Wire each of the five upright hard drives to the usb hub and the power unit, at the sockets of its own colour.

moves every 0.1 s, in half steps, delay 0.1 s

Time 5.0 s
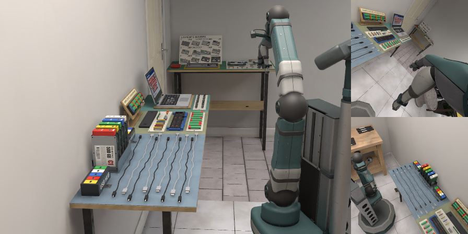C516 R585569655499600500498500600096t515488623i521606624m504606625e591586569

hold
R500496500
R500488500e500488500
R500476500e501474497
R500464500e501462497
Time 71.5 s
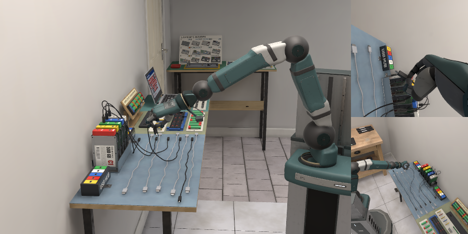C516 R474616621450578538417471452000t518538606i519553608m507545562e604546616

R461468550534492515500t502512493i503488493
R452474547534494515500t502515491i503486491
R443480541535494513500t503517489i504484489
R436484531535492513500t503519487i504482487
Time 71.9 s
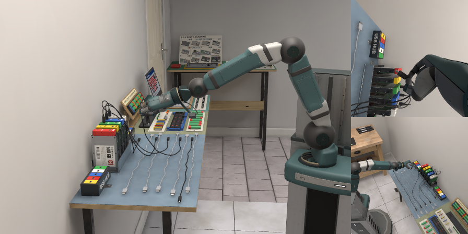C516 R465607632440560553423475441000t518538606i519552608m507545562e600547617

R430492525535492513500t503521485i504481485
R425498521535492513500t504523483i505479483
R419502519534494515500
R415502516534494515500
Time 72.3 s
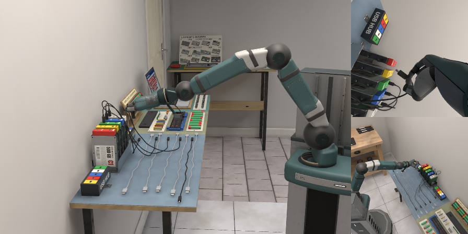C516 R450604638432539563428486432000t518539606i519552607m506545562e588553619

R415504516533496514500
R416506515531496510500
R426510511523498509500
R439512510511500505500
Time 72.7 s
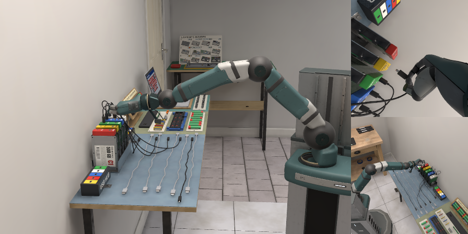C516 R431604643428516567432497427000t518539606i519552608m506545562e572565621

R454510507504500502500
R468508502
R478506500t504522484i505480484
R486504500t503519488i504483488m500500499
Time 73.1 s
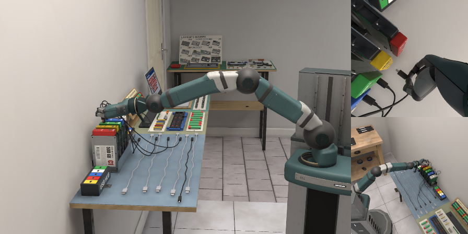C516 R420607645427511568432500427000t518539606i519552608m507545562e563576622

R493504500t502515491i503486491m500501498
Rt501512493i502489493
Rm500500501
hold
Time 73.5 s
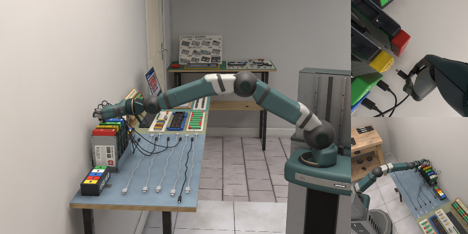C516 R418607645427511568432500427000t518539606i519552608m507546561e561578622

hold
hold
R500500500501500502500
R500502500501500504500
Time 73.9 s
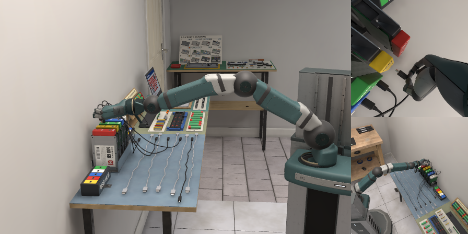C516 R418607645427511568432500427000t517538606i520552608m506545562e562578622

R500504500501500504500
R502504499502500506500
R502504499502500506500
R500504500502500506500
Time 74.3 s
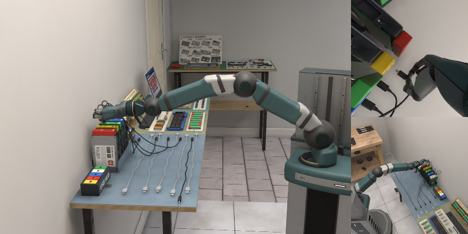C516 R418608645427507568432498427000t517538606i520552608m506545562e561578622

R500504500502500506500
R502506499503500508500
R502506499503500508500
R502508499503500508500
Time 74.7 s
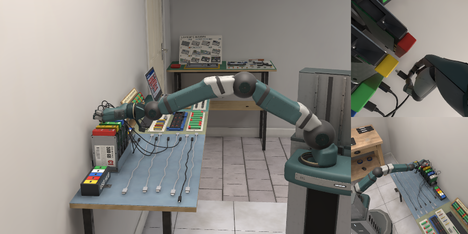C516 R419609645427503568432496427000t517538606i520552608m506545562e561579622

R500510500
R500510500
R500510500
R500510500
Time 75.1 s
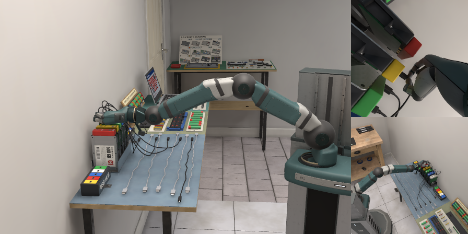C516 R419611644426499568432494427000t517538606i520552608m506545562e560580622

R500512500
R500514500500500500500t503513492i502487491
R500518500t503516490i502485489
R500522500t504518489i503483488
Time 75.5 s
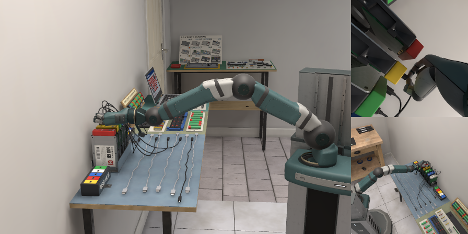C516 R419611644426499568432494427000t516539606i520552608m506545562e560581622

R500522500t504520487i504481486
R500524500t505522485i505479484
R498528501t506524483i506477481
R498526501t506524482
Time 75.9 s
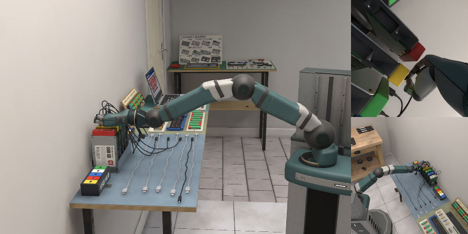C516 R419613644426499568432493427000t516539607i519552609m507545562e559581622

R497528499
R497532499i506477480
R497534499
R496504501501500497500
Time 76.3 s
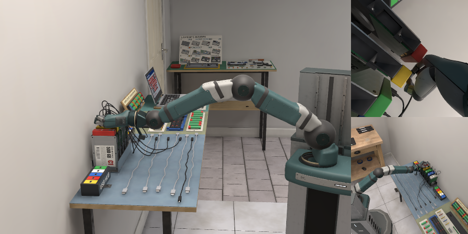C516 R419614645427498568432493427000t515539607i519553609m507545562e559582622

hold
hold
hold
hold
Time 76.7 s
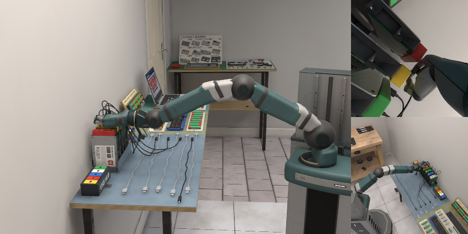C516 R419613645427499568432493427000t516539607i519552609m507545562e559581622

hold
R500500500
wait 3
Ri506478481
Rt505517488i504484487m500500502
Rt503503497i501498495m500498507
Rt502493501i499509499m500497508
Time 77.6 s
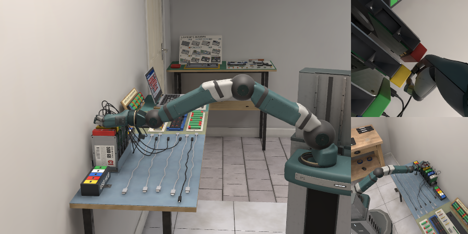C516 R419613645427499568432494427000t516539607i519552609m507545563e559581622

Rt502491501i499511499m500499508
Rt501490502i498510500
Rt500495500i499504501m500501503
R500500500t500499499m500500502
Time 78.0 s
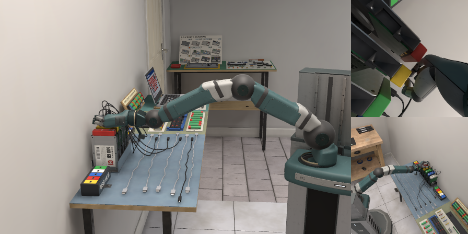C516 R419613645427499568432494427006t518532607i518563607m507543572e559581622

Rt500501499i500499500
R506502494
R515502487499498498500t500501500
R523496480
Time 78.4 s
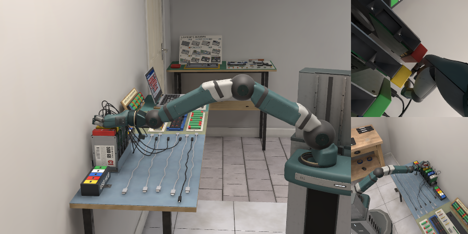C516 R419614644426499568433494426008t518531606i518563608m507543574e560581622

R529490475500496500500
R533486470
R537484465499496498500
R541494460489494495500
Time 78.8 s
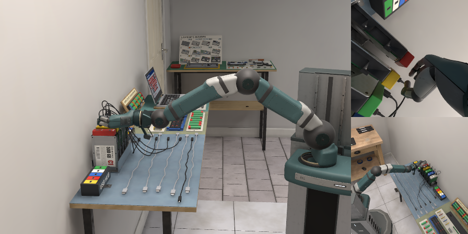C516 R425612639425499566434494425007t518531606i518563608m507543574e564574620

R546506457479494490500
R548514456471494486500
R550516452467496483500
R547514452467496483500
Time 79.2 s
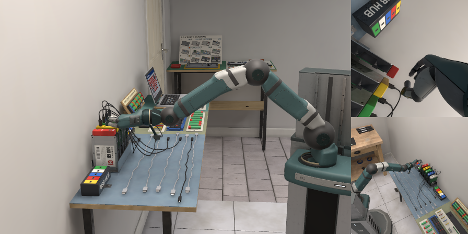C516 R435613629423513562437488424007t518531606i518563608m507543574e572565617

R545514455467498483500
R543514457466498482500
R541512458466500482500
R540512459468502481500
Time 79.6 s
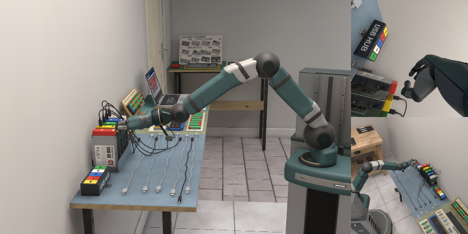C516 R445617619424537554436476427007t518531606i518563608m507543574e580558614

R539512457468502481500
R538512460468504481500
R538512460467504479500
R538512460468506478500
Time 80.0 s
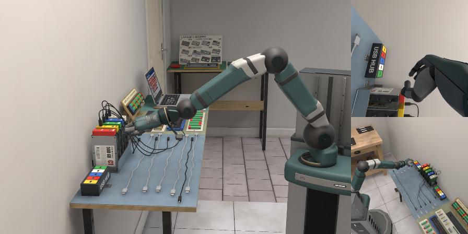C516 R454621610432559543431469435007t518531606i518563608m507543574e586554613

R536512461469506480500
R536514461469508480500
R538514460471508478500
R538514460471510478500
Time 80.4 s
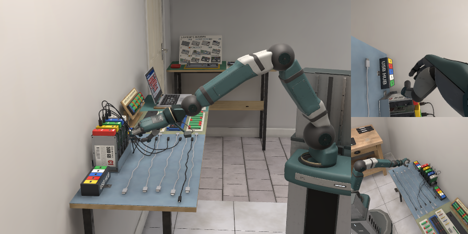C516 R463624601444578530423466446007t518531606i518563608m507543574e591551611

R536514461471512478500
R537516458472512476500
R537518458474512476500
R538522460474514476500
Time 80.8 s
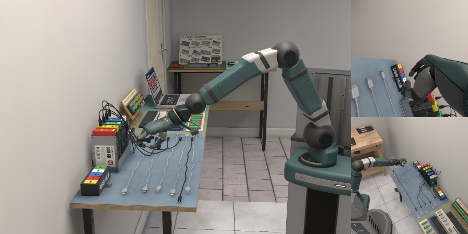C516 R471628592461591515414469460007t518531606i518563608m507543574e594550610

R538528460474514476500
R537534458476516475500
R537538458477516477500
R536546461477518477500
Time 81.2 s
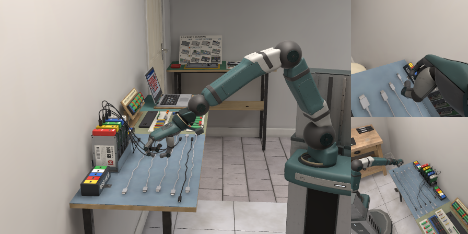C516 R480635582479598501405479475007t518531606i518563608m507543574e595549608

R535554462479518476500
R530554466483516478500
R526550471486514483500
R518536481491510487500
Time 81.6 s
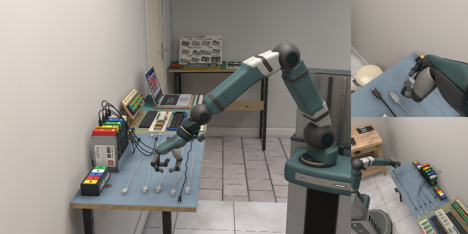C516 R488646574495599487401493491007t518531606i518563608m507543574e593551606

R511520488494506492500
R506510494
R504508495499502498500
hold
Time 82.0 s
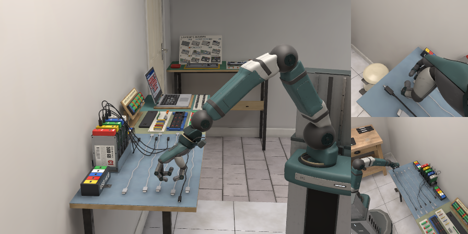C516 R491651571500598483400500496007t518531606i518563608m507543574e591552604

hold
hold
hold
hold
R512504499500500500500
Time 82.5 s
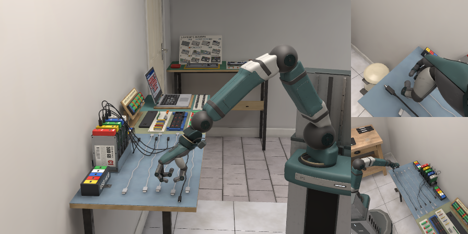C516 R492652571501598482400500497007t518531606i518563608m507543574e591552604

R523510499
R534522497
R535536495497500499500
R524542496
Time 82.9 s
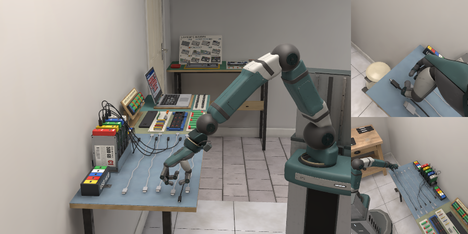C516 R497655570501598481400500496007t518531606i518563608m507543574e593551604

R509542499
R502536499
R500530500
R500524500
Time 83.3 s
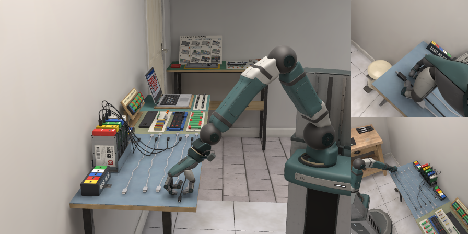C516 R499664570501598481400500497007t518531606i518563608m507543574e590553603

R500522500
R500512500
Rt500504500i501496500
hold
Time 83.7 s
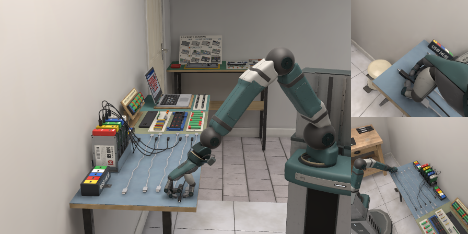C516 R499667570501598481400500497007t518531606i518563607m507543574e588554602

Ri500496500
Rt500504500i500496500
Ri500496500
Ri501496500
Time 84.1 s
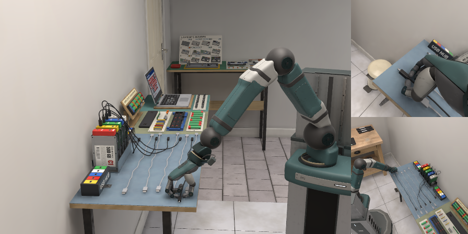C516 R499667570501598481400500497002t518534606i518558607m507543574e588554602

Rt500498501i501496501
Ri501496501
Ri500496500
Rt500501500i500499500
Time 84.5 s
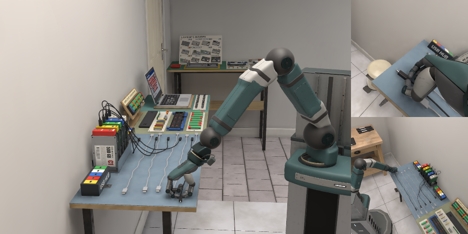C516 R499667570501598481400500497000t518534606i519554608m507543574e588554602

Rt500504499i500498499m500500499
Rt500505498i500496498m500500497
hold
Rt500505498m500500497
Rm500500497
hold
